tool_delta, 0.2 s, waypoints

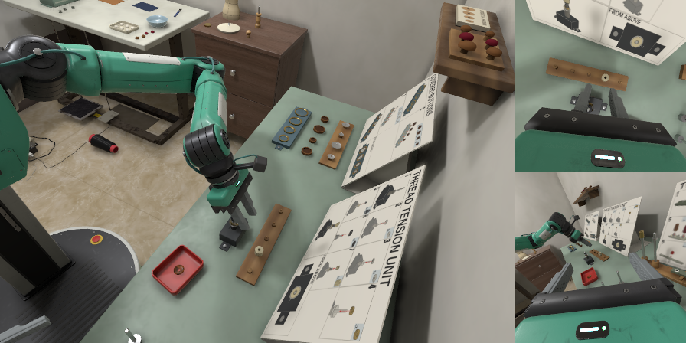R -241 489 84, 81 7 58, 56 17 -81, 110. L 23 575 400, 44 88 -19, -37 -1 -93, 34. Camera 695, 6 72 69, 100 -8 0

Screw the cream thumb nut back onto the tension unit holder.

R500499500500500500500 L519512520515477465500
